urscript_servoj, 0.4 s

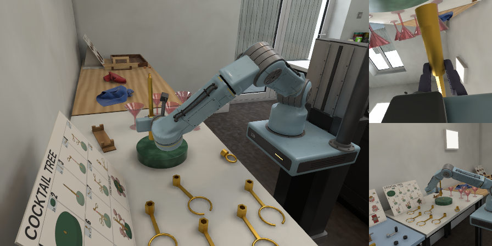R joints -34 62 -33 83 -75 88 -75, 636 -31 156, -2 -98 -18, 100 -1 -1, 25. Torso joints 514. Camera 797 760 524, -30 -85 -43, -95 31 3
servoj([-0.5981, 1.0813, -0.5797, 1.4443, -1.3133, 1.5371, -1.3075])
rq_move(165)
set_torso([0.514])

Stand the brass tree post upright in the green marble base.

servoj([-0.6527, 1.0514, -0.5796, 1.5885, -1.3294, 1.5017, -1.1874])
rq_move(253)
